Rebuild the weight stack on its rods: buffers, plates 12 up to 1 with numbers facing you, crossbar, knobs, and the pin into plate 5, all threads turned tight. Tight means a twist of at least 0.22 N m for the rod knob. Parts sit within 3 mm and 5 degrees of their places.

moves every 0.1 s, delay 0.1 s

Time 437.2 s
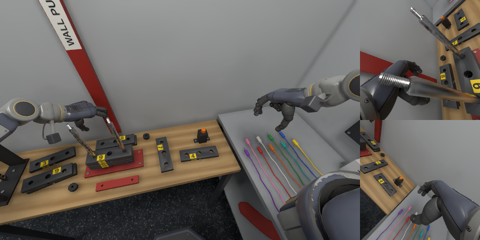C548 R570592332500600500454500589063t515508624i524586625m506586626r490540566l479539559e619585257 L413626355496594533419516444067t515495624i524412626m506412625r491460566l478461560e375576251 E488548

L502546504508508502500e513543499
L501535501507506501500e512534498
L501523499505504501500
L500511499
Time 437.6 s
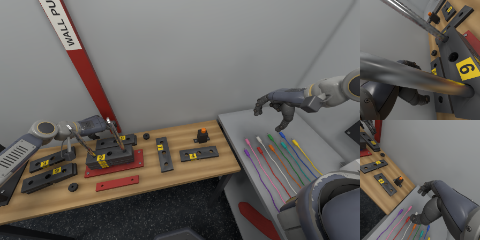C548 R570592332500600500454500589063t515508624i524586625m506586626r490540566l479539559e619585257 L415644358498590544413521454067t515495624i524412626m506412625r491460566l478461560e380591250 E488548

L500502499500501500500
hold
L500499499
hold
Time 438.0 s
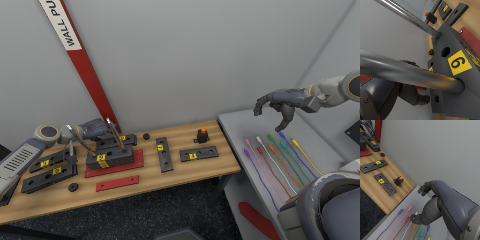C548 R570592332500600500454500589063t515508624i524586625m506586626r490540566l479539559e619585257 L415646358499589545413521456067t515495624i524412626m506412625r491460566l478461560e380592251 E488548

hold
L500506499
L500512499
L500514499
L500513499
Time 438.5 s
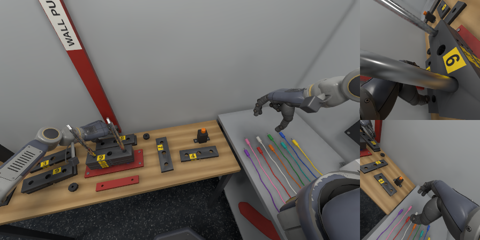C548 R570592332500600500454500589063t515508624i524586625m506586626r490540566l479539559e619585257 L415650358499590545413521456067t515495624i524412626m506412625r491460566l478461560e381594251 E488548

L500512499
L498510499
L494506497e500501499
L488501496
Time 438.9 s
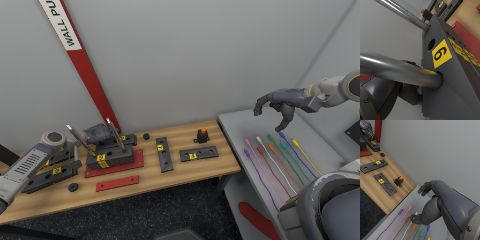C548 R570592332500600500454500589063t515508624i524586625m506586626r490540566l479539559e619585257 L414655357499590545413521456065t515493625i524412626m506412625r491460566l478461560e383598251 E488548

L483500495t500504500
L480500495t499508500
L479500495t499510499
L479500494t498512499
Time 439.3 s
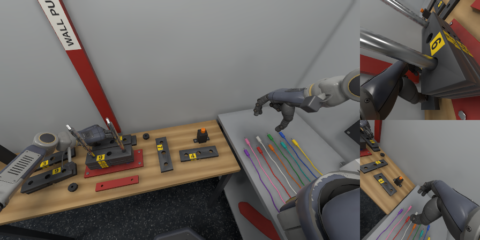C548 R570592332500600500454500589063t515508624i524586625m506586626r490540566l479539559e618585257 L408655356499590545413521456060t516488625i524412626m506412625r491460566l478461560e382597249 E488548

L480500494t498513499
L480500494t498513499
L482500494t498511499e498498498
L485500496t499509499e498497499
